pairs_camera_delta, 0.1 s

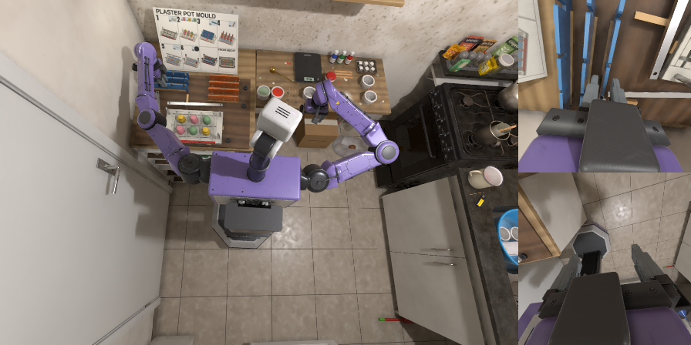R 237 -258 1103, -9 27 96, 99 8 8, 94. L -509 -486 1254, 2 27 96, 0 96 -27, 24. Base. Camera 1193, 10 -27 -96

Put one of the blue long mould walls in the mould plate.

R: position x=+0 y=+0 z=+0 | L: position x=-1 y=+3 z=+10 | base forward=+0 left=+0 turn_left=+0.0
